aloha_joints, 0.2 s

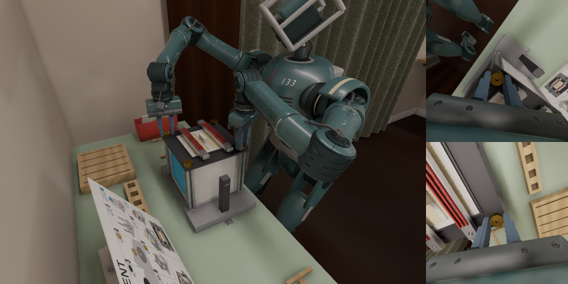R joints 126 20 -126 87 -54 73 150, 495 -107 202, 0 -1 -100, 99 -17 0, 25. L joints 95 33 -76 128 -77 100 -148, 306 83 201, 1 -1 -100, 90 43 0, 26. Torso joints 376. Base. Camera 697 615 626, -40 -74 -54, -88 47 0
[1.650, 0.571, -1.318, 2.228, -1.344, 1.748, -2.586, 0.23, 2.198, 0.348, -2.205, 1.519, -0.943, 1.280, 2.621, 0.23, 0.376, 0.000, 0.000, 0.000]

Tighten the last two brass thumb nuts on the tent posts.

[1.651, 0.568, -1.319, 2.225, -1.339, 1.754, -2.585, 0.18, 2.198, 0.349, -2.206, 1.524, -0.945, 1.279, 2.620, 0.18, 0.376, 0.000, 0.000, 0.000]
